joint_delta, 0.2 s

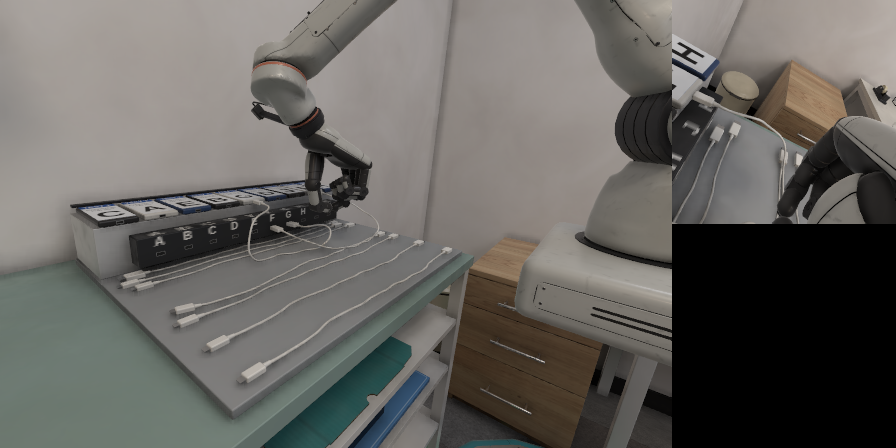R joints -27 32 97 -60 93 115, 563 110 89, 2 -6 -100, -19 -98 5, 0, tips 24 54 155, 26 77 157, 9 62 105, -14 57 94, -31 56 84. Torso joints 508. Base. Camera 122 627 254, 62 -74 -27, -76 -65 5

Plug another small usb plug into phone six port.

R518431602480439534500t500504500i501496500m500501500r500500499l501500500 B500500500
